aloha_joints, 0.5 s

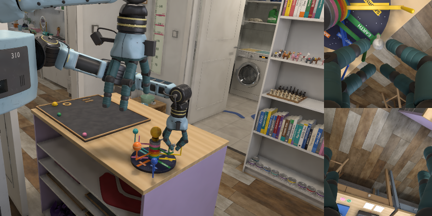R joints 128 4 -124 43 -43 100 121, 563 -93 1218, 0 0 -100, 0 100 0, 112, tips 19 -66 131, 19 66 131, -19 66 131, -19 -66 131. L joints 67 35 -64 55 -112 89 34, 597 321 891, 0 0 -100, 95 32 0, 18, tips 18 17 131, 19 -17 131, -19 -10 129, -19 11 129. Torso joints 724. Base. Camera 782 -605 1400, -25 90 -35, 95 29 9
[1.171, 0.616, -1.118, 0.952, -1.959, 1.550, 0.594, 0.16, 0.018, 0.017, 0.131, 0.019, -0.017, 0.131, -0.019, -0.010, 0.129, -0.019, 0.011, 0.129, 2.237, 0.069, -2.172, 0.755, -0.752, 1.739, 2.119, 1.00, 0.019, -0.066, 0.131, 0.019, 0.066, 0.131, -0.019, 0.066, 0.131, -0.019, -0.066, 0.131, 0.724, 0.000, 0.000, 0.000]

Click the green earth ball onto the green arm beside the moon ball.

[1.245, 0.647, -1.099, 1.015, -1.937, 1.656, 0.618, 0.18, 0.018, 0.018, 0.131, 0.019, -0.018, 0.131, -0.019, -0.018, 0.131, -0.019, 0.018, 0.131, 2.238, 0.070, -2.172, 0.757, -0.752, 1.738, 2.120, 1.00, 0.019, -0.066, 0.131, 0.019, 0.066, 0.131, -0.019, 0.066, 0.131, -0.019, -0.066, 0.131, 0.724, 0.000, 0.000, 0.000]
